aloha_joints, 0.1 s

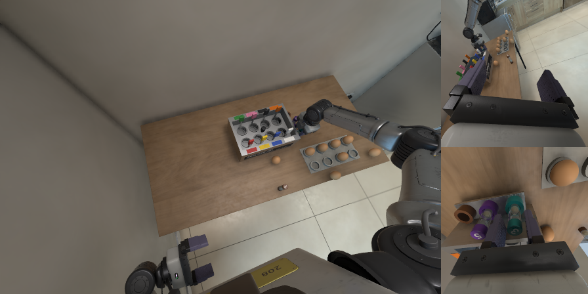R joints 32 63 -66 75 72 -56 -74, 420 -530 113, 0 -1 -100, -100 7 0, 36. L joints -45 3 -2 139 81 -92 60, 111 64 311, -8 -98 -18, -82 16 -54, 94. Torso joints 559. Base. Camera 211 -20 901, 32 -12 -94, -36 -93 0
[-0.782, 0.052, -0.030, 2.426, 1.411, -1.603, 1.053, 1.00, 0.560, 1.093, -1.154, 1.302, 1.258, -0.979, -1.289, 0.38, 0.559, 0.000, 0.000, 0.000]

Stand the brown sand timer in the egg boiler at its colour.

[-0.782, 0.051, -0.031, 2.425, 1.409, -1.602, 1.052, 1.00, 0.565, 1.119, -1.149, 1.342, 1.258, -0.996, -1.273, 0.38, 0.559, 0.000, 0.000, 0.000]
